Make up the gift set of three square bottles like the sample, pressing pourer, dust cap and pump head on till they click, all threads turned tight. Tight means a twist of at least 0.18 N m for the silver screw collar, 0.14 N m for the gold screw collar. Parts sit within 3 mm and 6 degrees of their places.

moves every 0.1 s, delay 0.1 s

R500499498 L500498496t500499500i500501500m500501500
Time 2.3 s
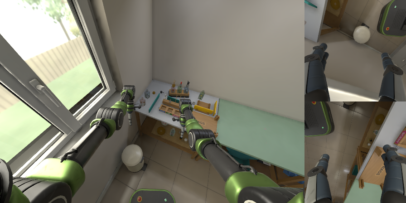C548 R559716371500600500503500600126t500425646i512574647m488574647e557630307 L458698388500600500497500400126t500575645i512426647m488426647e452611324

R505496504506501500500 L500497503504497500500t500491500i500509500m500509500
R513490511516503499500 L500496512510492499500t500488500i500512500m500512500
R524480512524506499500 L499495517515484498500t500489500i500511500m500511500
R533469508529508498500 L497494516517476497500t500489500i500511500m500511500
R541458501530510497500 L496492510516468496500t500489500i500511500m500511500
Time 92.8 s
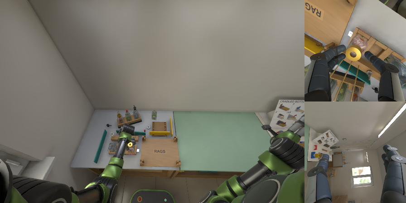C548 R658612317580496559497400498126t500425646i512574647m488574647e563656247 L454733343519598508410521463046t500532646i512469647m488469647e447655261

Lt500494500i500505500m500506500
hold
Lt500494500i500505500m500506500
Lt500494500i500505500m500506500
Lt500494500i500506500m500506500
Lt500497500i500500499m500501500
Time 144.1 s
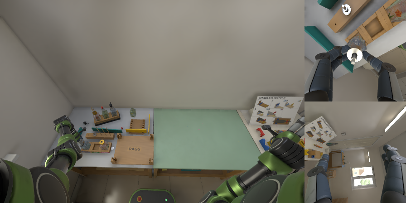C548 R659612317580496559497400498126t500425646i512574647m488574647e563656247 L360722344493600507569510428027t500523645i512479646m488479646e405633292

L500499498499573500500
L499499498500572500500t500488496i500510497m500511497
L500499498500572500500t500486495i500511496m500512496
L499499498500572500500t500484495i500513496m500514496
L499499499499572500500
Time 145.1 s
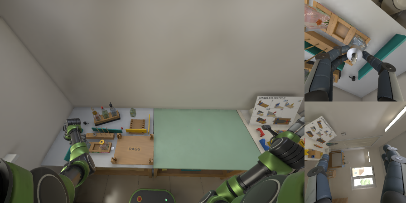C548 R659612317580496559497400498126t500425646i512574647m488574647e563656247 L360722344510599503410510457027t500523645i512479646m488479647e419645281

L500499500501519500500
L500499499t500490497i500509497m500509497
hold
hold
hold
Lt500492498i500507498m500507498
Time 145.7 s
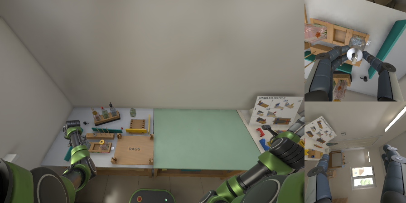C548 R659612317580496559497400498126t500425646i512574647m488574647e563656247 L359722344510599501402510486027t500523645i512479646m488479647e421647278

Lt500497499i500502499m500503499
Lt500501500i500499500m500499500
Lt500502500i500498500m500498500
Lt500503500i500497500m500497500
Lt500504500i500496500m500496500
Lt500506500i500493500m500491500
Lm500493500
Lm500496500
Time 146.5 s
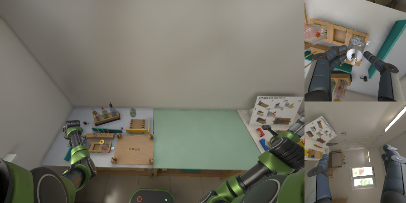C548 R659612317580496559497400498126t500425646i512574647m488574647e563656247 L359722344510599501402510486039t500529645i512473647m488473647e421647278

hold
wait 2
L500499499500497500500
L500499499500483500500
L501500498500466500500
L501500498500447500500
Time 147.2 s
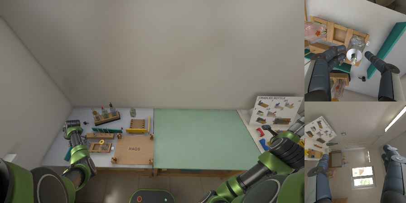C548 R659612317580496559497400498126t500425646i512574647m488574647e563656247 L359722344510599501402510482046t500532645i512469647m488469647e421647279

L501499498500434500500
L501499498500427500500
L501499498499424501500
L501498498499423501500
L501498498499423500500
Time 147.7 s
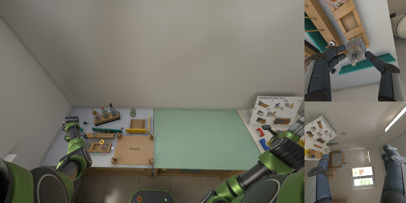C548 R659612317580496559497400498126t500425646i512574647m488574647e563656247 L360722344505599510456511411046t500532645i512469647m488469647e415641287

L501498498499423500500
L502498498499422500500
L502499498499422500500
L502499498499422500500
L501499498499422499500
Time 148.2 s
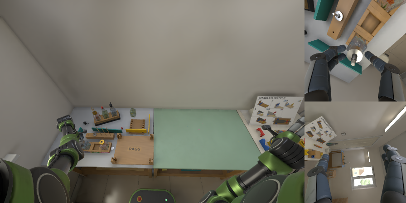C548 R659612317580496559497400498126t500425646i512574647m488574647e563656247 L360722345494599509555511417046t500532645i512469647m488469647e407634292

L501498499500422499500
L501498500500422499500
L502498500500423500500
L502499500500422499500
L502499500500422500500
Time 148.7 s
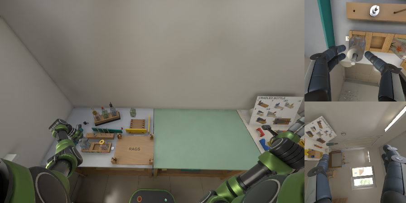C548 R659612317580496559497400498126t500425646i512574647m488574647e563656247 L360722345489599499599511505046t500532645i512469647m488469647e405637287

L501499500501422500500
L501499500501422500500
L500499500501423500500
L500499500501426500500
L500498500501433500500
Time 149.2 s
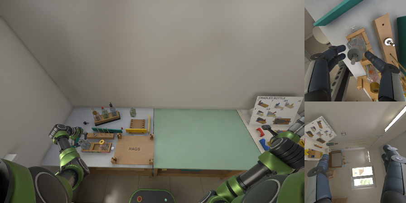C548 R659612317580496559497400498126t500425646i512574647m488574647e563656247 L360722345495599489546512588046t500532645i512469647m488469647e413645277

L500498500502444500500
L500498501502462501500
hold
hold
L501500499500497500500
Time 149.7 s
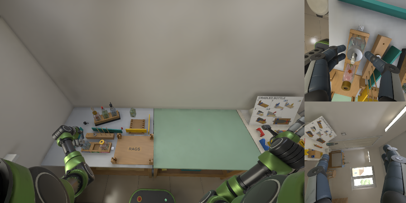C548 R659612317580496559497400498126t500425646i512574647m488574647e563656247 L360722345502599489488511599046t500532645i512469647m488469647e419649272

hold
hold
hold
Lt500497501i500504500m500505500
Lt500496501i500505500
Lt500495500i500505500m500506500
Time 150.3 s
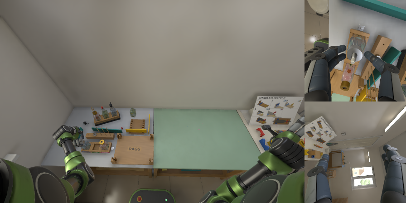C548 R659612317580496559497400498126t500425646i512574647m488574647e563656247 L360722345502599489486511598042t500530646i512471647m488471647e420649272

Lt500494500i500505500m500506500
Lt500494500i500505500m500506500
Lt500495500i500505500m500506500
Lt500499500i500505500m500502500
Lt500495498i500503499m500504498
Lt500488496i500507498m500509497
Lt500482493i500511496m500513495
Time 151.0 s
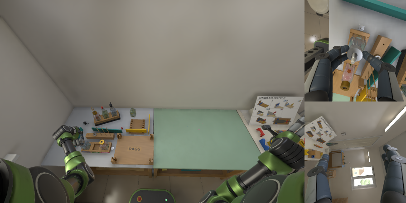C548 R659612317580496559497400498126t500425646i512574647m488574647e563656247 L360722345502599489486511598030t500525646i512478647m488478647e420649272

L500499499500503500500t500482494i500513496m500513496
L501499499500515500500t500483494m500514496
L501499499500530500500
L502499498500547500500
L502499498500559500500
L502499499500567500500
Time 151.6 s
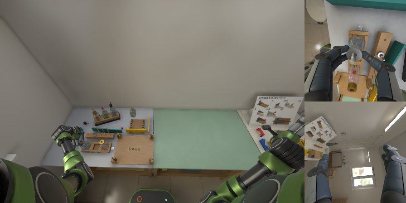C548 R659612317580496559497400498126t500425646i512574647m488574647e563656247 L360722345499599489510511599027t500522645i512478646m488479647e418648273

L502499499500571499500
L502499499500572499500
L502499498500572499500
L502499498500572499500
L501499498500572499500
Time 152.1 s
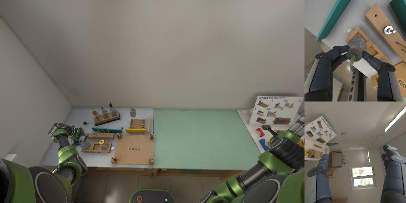C548 R659612317580496559497400498126t500425646i512574647m488574647e563656247 L360722345490599493585512551027t500522645i512478646m488479647e410642280

L501499498500572499500
L501499497499572499500
L501499497499572499500
L501499497499572499500
L500499498499573499500
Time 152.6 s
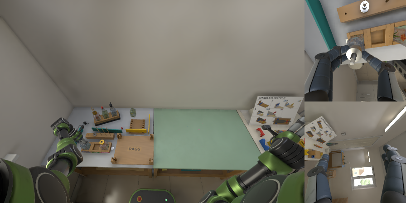C548 R659612317580496559497400498126t500425646i512574647m488574647e563656247 L360723344489599504591512459027t500522645i512478646m488479647e405635289

L500499498499573499500
L500499498499573499500
L500499498499572500500
L500499498499572500500
L500499498499572500500
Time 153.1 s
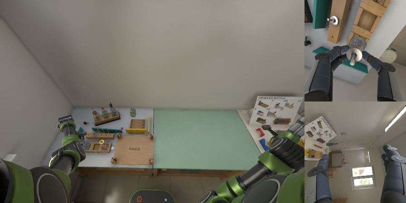C548 R659612317580496559497400498126t500425646i512574647m488574647e563656247 L360723344498599511518511402027t500522645i512478646m488479647e409636291

L499499498499573500500
L499499499499573501500
L499499499500571501500
L499499500500568501500
L499499499500560501500
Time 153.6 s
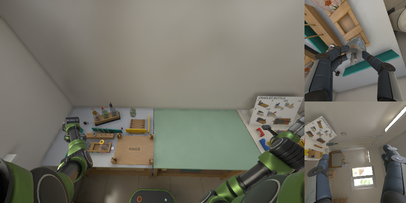C548 R659612317580496559497400498126t500425646i512574647m488574647e563656247 L360723344508599508430511430027t500522645i512478646m488479647e417643284

L499499500500550501500
L500499499501533501500t500484495i500514495m500514495
hold
L500499499501508500500
hold
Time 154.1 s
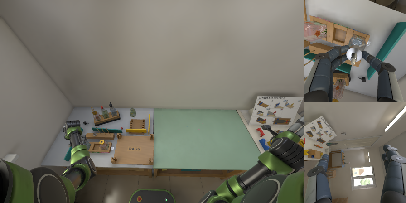C548 R659612317580496559497400498126t500425646i512574647m488574647e563656247 L359723344510599502402511482027t500522645i512478646m488479646e421647278

L500499500500501500500
hold
hold
Lt500487496i500511497m500511497
Lt500495499i500504499m500504499
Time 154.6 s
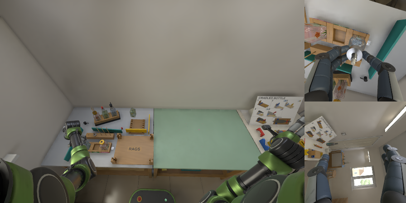C548 R659612317580496559497400498126t500425646i512574647m488574647e563656247 L359723344510599502402510486027t500523645i512478646m488479646e421647278

Lt500501500i500499500m500499500
Lt500502500i500498500m500498500
Lt500503500i500497500m500497500
Lt500504500i500496500m500496500
Lt500507500i500493500m500492500
Lt500505500m500493500
hold
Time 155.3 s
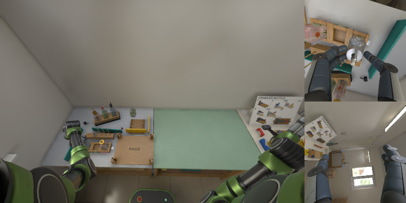C548 R659612317580496559497400498126t500425646i512574647m488574647e563656247 L359723345510599502402510486039t500529646i512473647m488473647e421647278

Lm500498500
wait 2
L501499498500498500500
L501499498500485500500
L501500498500468500500
L501500498500449500500
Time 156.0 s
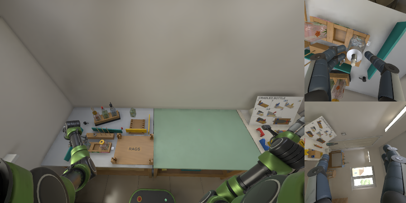C548 R659612317580496559497400498126t500425646i512574647m488574647e563656247 L360723344510599502403511479046t500532646i512469647m488469647e421647278

L500499498500435500500
L501499498500427500500
L501498498500424501500
L501498498499423501500
L501498498499423500500
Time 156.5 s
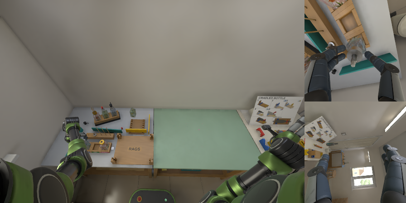C548 R659612317580496559497400498126t500425646i512574647m488574647e563656247 L360723344505599511454512412046t500532646i512469647m488469647e415642286

L501498498499423500500
L501498498499423499500
L501498498499422499500
L502498498499422499500
L502499498500422499500
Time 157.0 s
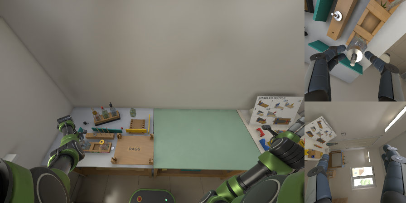C548 R659612317580496559497400498126t500425646i512574647m488574647e563656247 L360723344494599509552511416046t500532646i512469647m488469647e407634292

L502498500500422500500
L501499500500422499500
L502499500500422499500
L501499500501422499500
L502499500501422499500
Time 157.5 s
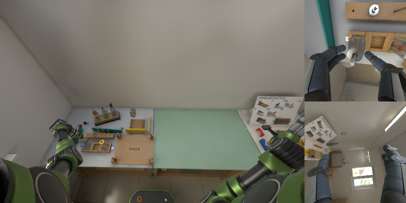C548 R659612317580496559497400498126t500425646i512574647m488574647e563656247 L360723345488599499599512503046t500532646i512469647m488469647e406637287

L501498500501423499500
L501498500501423499500
L500498500501423500500
L500499500501425500500
L500499500501432500500
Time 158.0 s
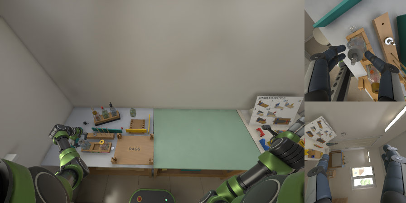C548 R659612317580496559497400498126t500425646i512574647m488574647e563656247 L360723345494599490557512582046t500532646i512469647m488469647e413645277

L500499500502442500500
L500499500502460501500
hold
L501499500
L501499500500497500500
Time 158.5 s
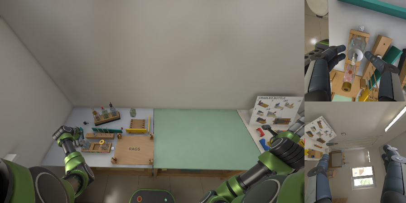C548 R659612317580496559497400498126t500425646i512574647m488574647e563656247 L360723345501599490488510599046t500532646i512469647m488469647e420649272

hold
hold
hold
Lt500497500i500503500m500504500
Lt500495500i500505500m500505500
Lt500495500i500505500m500505500
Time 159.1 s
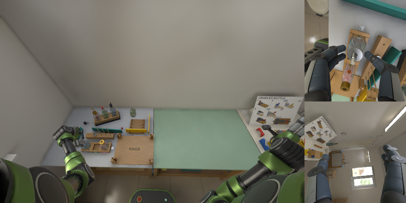C548 R659612317580496559497400498126t500425646i512574647m488574647e563656247 L360723345501599489486511598045t500531646i512469647m488469647e420649272

Lt500495500i500505500m500505500
Lt500495500i500505500m500505500
Lt500495500i500505500m500505500
Lt500501500i500505500m500505500
Lt500499500i500501500m500501500
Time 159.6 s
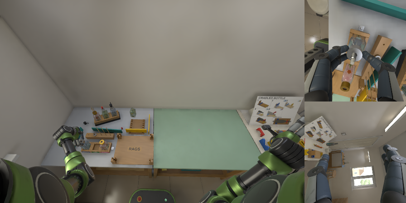C548 R659612317580496559497400498126t500425646i512574647m488574647e563656247 L360723345501599489487511599030t500524646i512477647m488477647e420649272

Lt500492498i500504499m500504499
Lt500485495i500508497m500509497
L500500499500502500500t500481493i500513496m500513496
L501500499500513500500i500513495m500513495
L501499498500528500500i500514495m500514495
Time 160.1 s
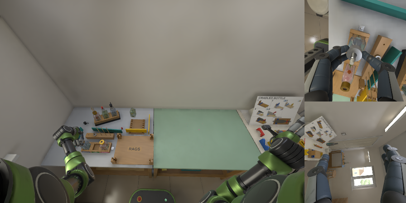C548 R659612317580496559497400498126t500425646i512574647m488574647e563656247 L360723345501599489488511599027t500522645i512478647m488478647e420649272

L501499498500545500500
L502499498500558500500
L502499499500567500500
L502499499501571500500
L501499499501572499500
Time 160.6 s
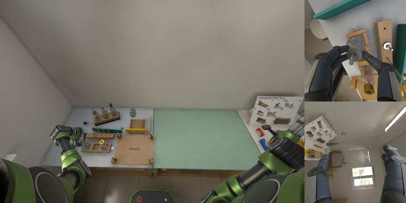C548 R659612317580496559497400498126t500425646i512574647m488574647e563656247 L360723345494599490550512586027t500522645i512478646m488479646e415647275

L501499498500572499500
L501499498500572499500
L501499498500572499500
L501499498500572499500
L501499498500572499500
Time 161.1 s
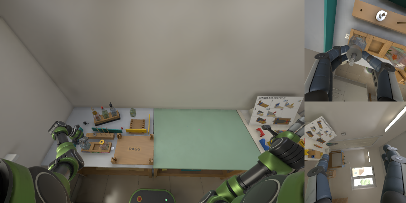C548 R659612317580496559497400498126t500425646i512574647m488574647e563656247 L360723344489599500599511508027t500522645i512478646m488479646e407639284

L501499498500572500500
L501499498499572500500
L500499498499572500500
L501499498499573500500
L500499498499573500500
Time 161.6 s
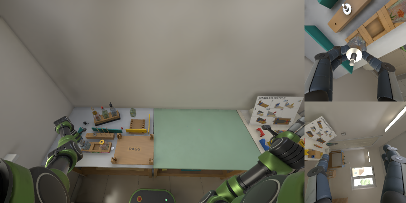C548 R659612317580496559497400498126t500425646i512574647m488574647e563656247 L360723344493599509563511423027t500522645i512478646m488479646e405634291

L500499498499573500500
L500499498499572500500
L500499499499572500500
L500499499500572500500
L499499499500573501500
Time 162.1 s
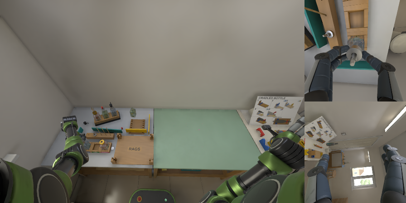C548 R659612317580496559497400498126t500425646i512574647m488574647e563656247 L360723344504599511472511405027t500522645i512478646m488479646e411638290

L500499499500571501500
L500499499500569501500
L500499499500561501500
L500499500500552501500
L500499500501535501500
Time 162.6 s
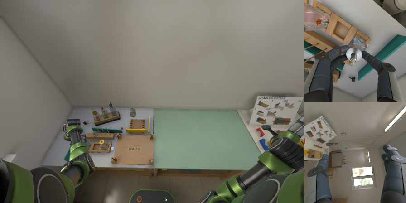C548 R659612317580496559497400498126t500425646i512574647m488574647e563656247 L360723344510599504411511456027t500522645i512478646m488479646e419645282

L500499499
L501500498501509500500
L501500498i500516495m500510497
hold
hold
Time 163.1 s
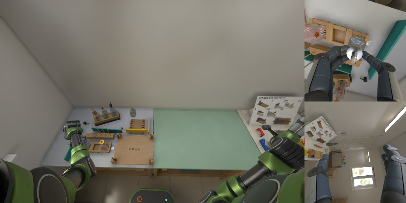C548 R659612317580496559497400498126t500425646i512574647m488574647e563656247 L359723344510599501402510485026t500522645i512477646m488481646e421647278

Lt500487496i500513496m500508498
Lt500495499i500505499m500503499
Lt500501500i500499500m500499500
Lt500502500i500498500m500498500
Lt500503500i500497500m500497500
L501500499t500504500i500496500m500495500
Lt500507500i500495500m500490500
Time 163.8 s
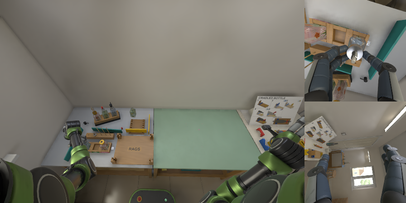C548 R659612317580496559497400498126t500425646i512574647m488574647e563656247 L359723344510599501402510486031t500525645i512474647m488479646e421647278

Lt500507500
Lt500504500m500494501
hold
hold
hold
L500497499
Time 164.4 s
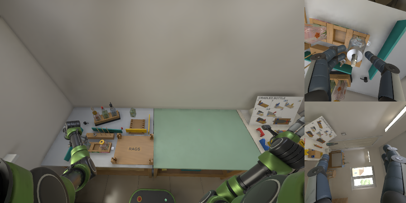C548 R659612317580496559497400498126t500425646i512574647m488574647e563656247 L360723344511599501402511486046t500532645i512469647m488469647e421647278

L500487499
L500475499
L501464500
L502457501500501500500
L510456508500504500500
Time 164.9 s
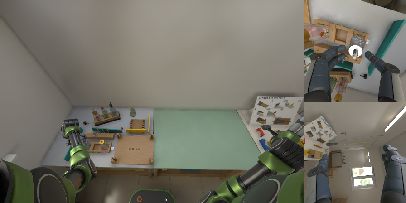C548 R659612317580496559497400498126t500425646i512574647m488574647e563656247 L359718344510599501402511486046t500532645i512469647m488469647e422648277

L520456518500508500500
L532459529500513501500
L540460537500517501500
L545462542500519501500
L548463545500520501500
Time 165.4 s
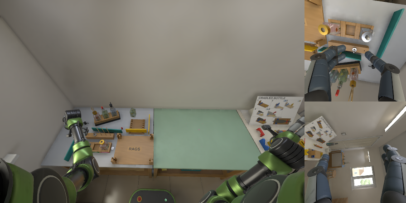C548 R659612317580496559497400498126t500425646i512574647m488574647e563656247 L369700354509600500400509500046t500532645i512469647m488469647e425648279

L549464545500520501500
L550465546500521501500
L550465546501521501500
L550466546501521501500
L549466546501521501500
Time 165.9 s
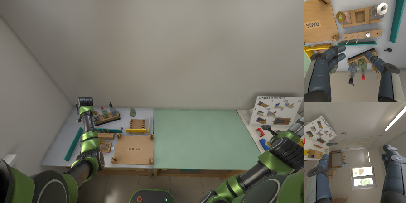C548 R658612317580496559497400498126t500425646i512574647m488574647e563656247 L388686372507600497404508527046t500532645i512469647m488469647e429645287

L549467546501521501500
L549466546501521502500
L550466547501520502500
L550466547502520501500
L550467546502521501500
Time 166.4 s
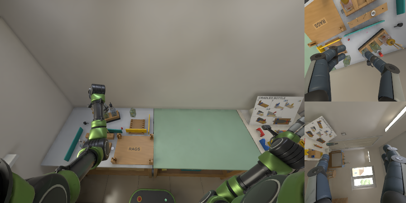C548 R658612317580496559497400498126t500425646i512574647m488574647e563656247 L407674390504600497415505553046t500532645i512469647m488469647e434639299

L550467546502521501500
L550467546501521501500
L550467546502521501500
L550466546502521500500
L549466546502521500500
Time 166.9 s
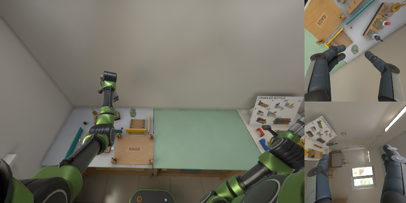C548 R658612317580496559497400498126t500425646i512574647m488574647e563656247 L426661409501600497433503574046t500532645i512469647m488469647e441628312

L549466545502521500500
L546468543502519501500
L543471539502518501500
L535476532502515500500
L527481524502512500500
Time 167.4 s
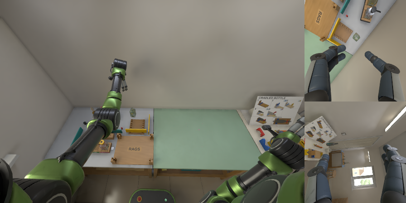C548 R658612317580496559497400498126t500425646i512574647m488574647e562656246 L444649426500600499455501589046t500532645i512469647m488469647e448612325

L517488515
hold
hold
hold
hold
